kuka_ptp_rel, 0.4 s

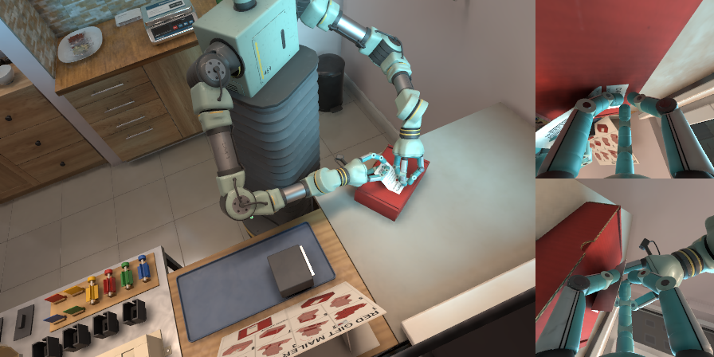R joints 38 37 -77 100 -14 -6 86, 501 11 905, 51 82 -25, 44 1 90, 13, tips 0 -17 146, 12 7 146, -12 7 146. L joints 53 24 -70 83 78 -61 -77, 585 15 872, 30 -51 -80, 82 57 -5, 8, tips 0 13 147, 9 -6 146, -11 -6 147. Torso joints 461. Base. Camera 672 -641 1802, -44 37 -82, 79 59 -16

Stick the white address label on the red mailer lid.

R: PTP_REL {A1 0.34, A2 0.28, A3 -0.40, A4 1.11, A5 0.57, A6 -1.07, A7 0.26}
R: GRIP(27.9)
R: SET_thumb({thumb_x 0.0, thumb_y -3.0, thumb_z -0.8})
L: GRIP(16.4)
L: SET_index({index_x 1.6, index_y -0.9, index_z 0.6})
